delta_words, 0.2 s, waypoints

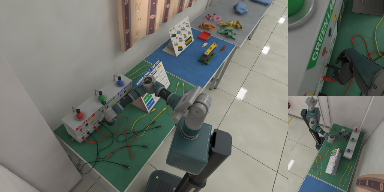R -249 1189 746, -67 74 -9, 55 57 61, 4, tips 16 33 106, 18 59 108, 7 45 63, -10 43 56, -22 42 51. Base. Camera 1249, 4 76 65, 100 -5 0

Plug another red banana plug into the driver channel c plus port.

R right 43 up 30 away 2 tipaway 1 cw 7 open 7t501495500i499507499m500500506r500499504l501497503 B500500500
